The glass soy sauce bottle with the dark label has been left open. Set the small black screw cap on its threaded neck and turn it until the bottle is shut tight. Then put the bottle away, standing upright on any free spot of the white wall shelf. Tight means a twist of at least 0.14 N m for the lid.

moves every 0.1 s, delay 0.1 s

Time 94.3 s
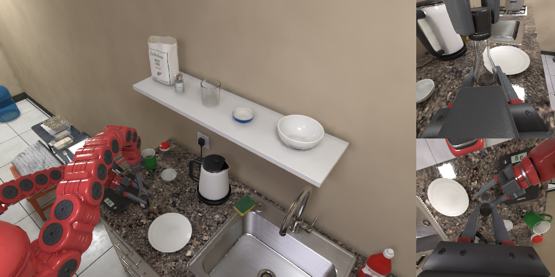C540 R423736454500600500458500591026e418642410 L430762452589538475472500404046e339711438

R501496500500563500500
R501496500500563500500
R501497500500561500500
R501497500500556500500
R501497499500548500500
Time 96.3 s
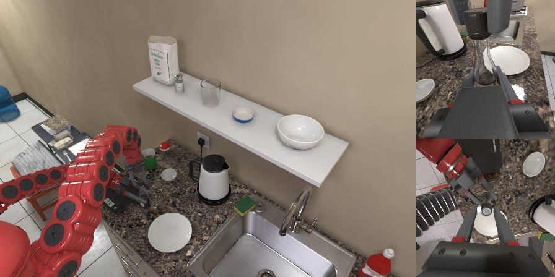C540 R423736454500600500585500552044e418643410 L430761452589539475473500404044e339710438

R501489498e506502496
R505482496500501501500e513501492
R512477494500504504500e524501490
R523474492500507507500e538506487
R534476487500510509500e550515483 L501497498
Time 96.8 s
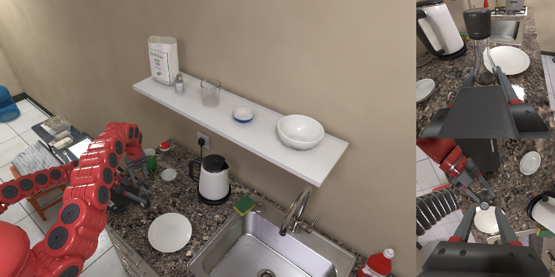C540 R427729453497600499587503549044e425642406 L430761452589539475473500404044e339710438

R543481486502512508500e555527477 L502493499500501500500
R548485485504514507500e553523473 L503487500500502500500
R552489485506516506500e550519471 L505475501500504501500
R556491485508517504500 L507463503500506500500
R557494486510518501500 L509450504500508500500
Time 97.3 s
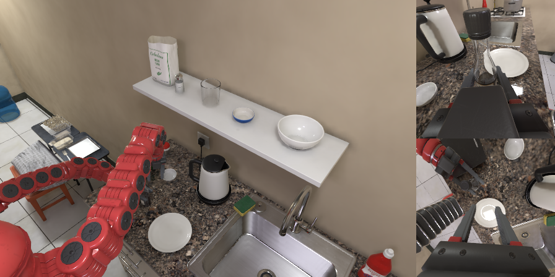C540 R448722448487599507595510529044e448650394 L432754454587540471469499405044e341706440

R558497486511518498500 L511444504500509500500
R556497488511518496500 L513438506500508500500
R553497488511518495500 L514437506500507499500
R550497490511517493500e515525470 L513436507500505499500e516472515
R547498491511517492500e508532474 L513437507e514470515
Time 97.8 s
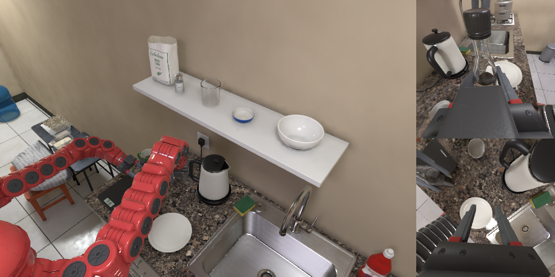C540 R474721444498597526600502503044e460654378 L437728457583540461458499409044e347693446

R544499493511517491500e500537480 L514436507e513467514
R541498494511517490500e494533486 L514437507499499499500e511467512
R536497496511516490500e487531491 L514439508499497499500e508467510
R533496497510515489500e478534500 L513441508500496499500
R529496498510514489500e473534508 L513441508500494499500e510475504
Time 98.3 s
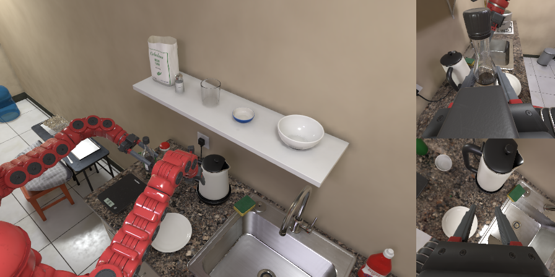C540 R490721443516591539598491480044e459667372 L443704461583540462459499409044e351680451

R525499497508513490500e472533512 L513440509500492499500e515482501
R519499497506510492500e477525511 L515438510500490499500e516480500
R513499498504507494500e484517510 L516439511500489500500e514474501
R506500499502504496500 L517438511500487499500e513470501
R503499499 L517439511500486499500e510465499
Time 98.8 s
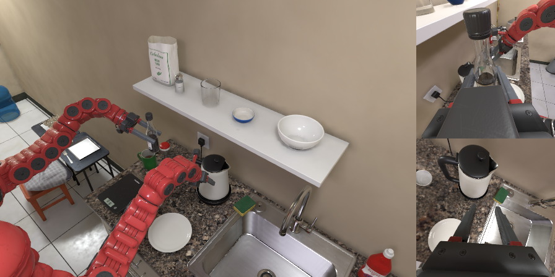C540 R500720443534583545591483462044e447680375 L450675467588541475473499404044e357666452

L518438514501484499500
L519439515501483499500
L521441518500481499500e514457496
Re503500500 L523443521500479499500e521461495
Re503500500 L526448525500478499500e530466494
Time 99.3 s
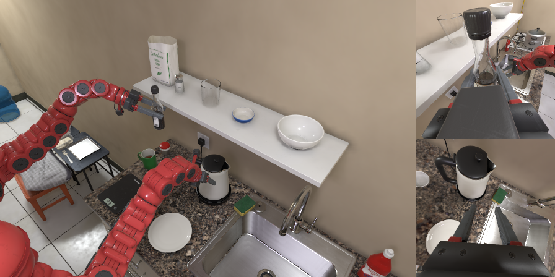C540 R500720443535582544591482462044e447680376 L459648475591540499499499400044e362646450

Re503500499 L529454529501478500500e536468493
Re503500500 L533464534501477500500e542471491
Re503500500 L536475538501477500500e547475489
Re503500500 L536485539501477499500e547480486
L532494536501479499500e545483485
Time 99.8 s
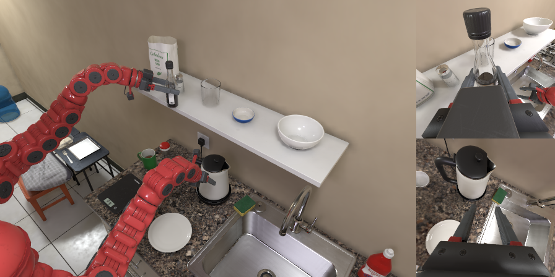C540 R501721443535582544591482462044e447680375 L474634490587540528531499405044e380633447

L524500529501483500500e536488486
L515501519501488500500e525490489
L507502511e514495494
hold
hold
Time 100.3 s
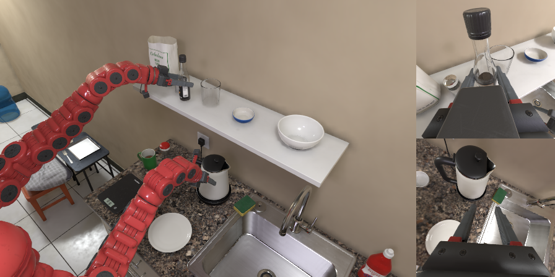C540 R501721443535583544591482462044e447680375 L482634499581540543547499412044e390630443

hold
hold
hold
hold
hold
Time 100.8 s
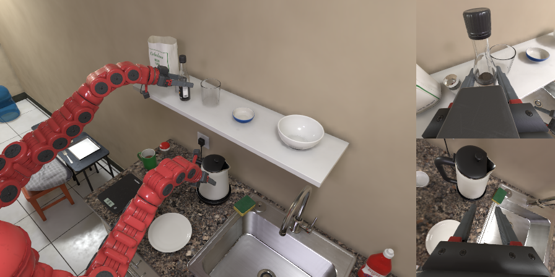C540 R501721443535583544591482462044e447680375 L482634499581540543547500412044e390630443

R497498499 L497499499
hold
hold
R498499499
hold
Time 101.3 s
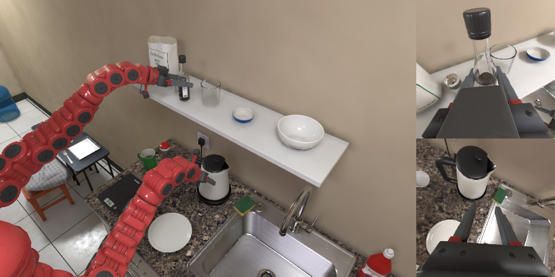C540 R500720443535583544591482462044e446680375 L481635500581540543547500412044e390630443

hold
L499499498
L499501498
L498504498e506509501
L498505498e507512501
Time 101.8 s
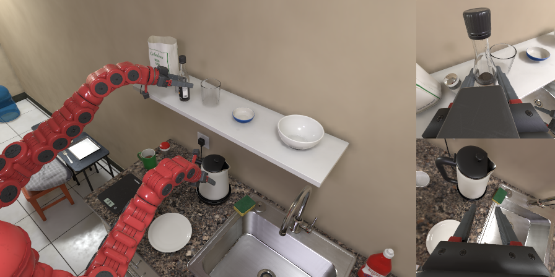C540 R500720443535583544591482462044e446680375 L481635500581540543547500412044e390632443

R499499499 L499505498e508513500
L500505498e508511499
L499506499
L499505498
L499505499
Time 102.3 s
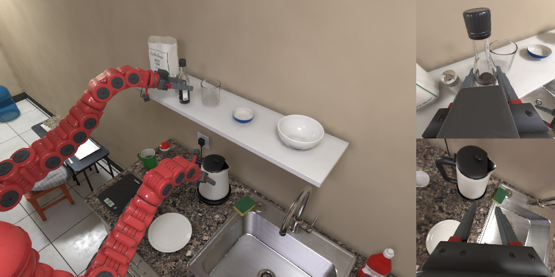C540 R500721443535583544591482462044e446680376 L481639500581540543547500412044e393638443

L499505498
L499507498
L499498499
hold
hold
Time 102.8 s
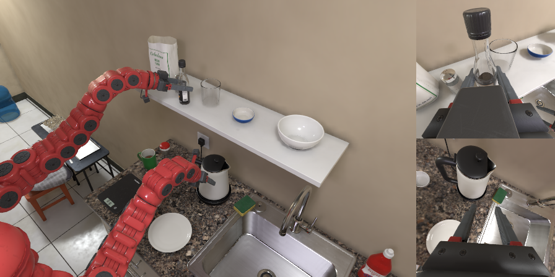C540 R500720443535582544591482462044e446680375 L481639499581540543547500412044e393640443

hold
hold
hold
L499499498500500500515
hold
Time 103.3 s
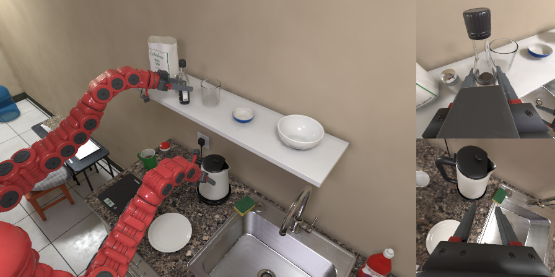C540 R500720443535583544591482462044e446680375 L481639500581540543547500412044e393638443

hold
hold
hold
hold
L497498498500500500510
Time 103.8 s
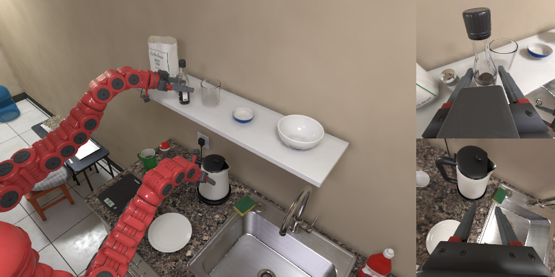C540 R500721443535583544591482462044e446680376 L481639499581540543547500412059e393638443

L493498495
L484497491
L474495486
L464496482501500499500
L458494479502500497500
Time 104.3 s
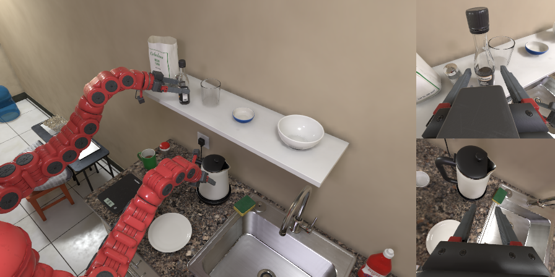C540 R500721443535583544591482462044e446680375 L473638495581539543547500412069e390645442

L455496478503500496500
L458497479503500494500
L465497482503500494500
L475498487502500496500
L484498492502501497500
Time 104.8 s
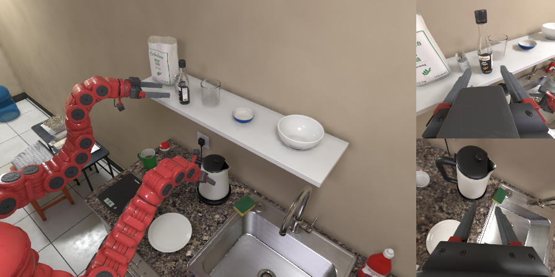C540 R500720443535583544591482462044e446680376 L456637487584530546548500412069e384660439

L492498495501501499500
hold
hold
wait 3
L500498499
hold
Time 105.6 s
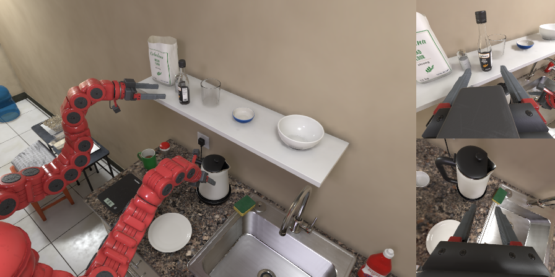C540 R500720443535583544591482462044e446680376 L455637486584529545547500412069e383661438

hold
hold
hold
hold
hold
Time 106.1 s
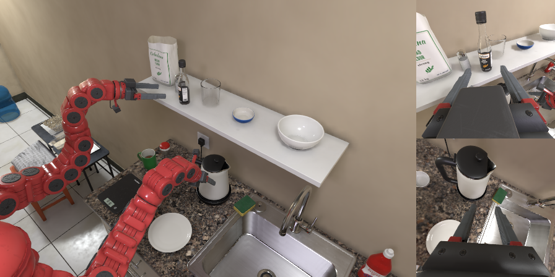C540 R500721443535583544591482462044e446680376 L455636486584529545547500412069e383660438

hold
hold
hold
hold
hold
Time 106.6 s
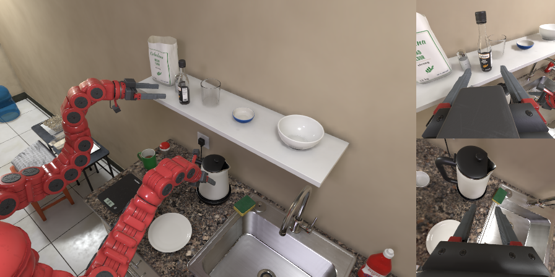C540 R500721443535583544591482462044e446680376 L455636486584529545547500412069e383660438

done
